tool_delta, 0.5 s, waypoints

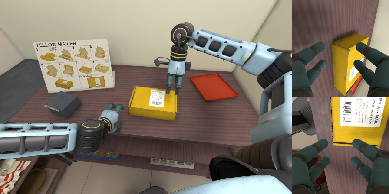R 119 379 401, -3 98 -17, 15 17 97, 40, tips 19 -28 131, 19 28 131, -19 28 131, -19 -28 132. L -127 465 314, 13 64 75, 10 -76 64, 51, tips 18 34 131, 19 -34 131, -19 -34 131, -19 34 131. Base. Camera 571, 0 74 67, 100 0 0

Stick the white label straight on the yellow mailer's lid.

R501500500500500500501t500500500i500500500m500499500r500500500 L502499498499500500501t500500500i500500500m500500500 B500500500
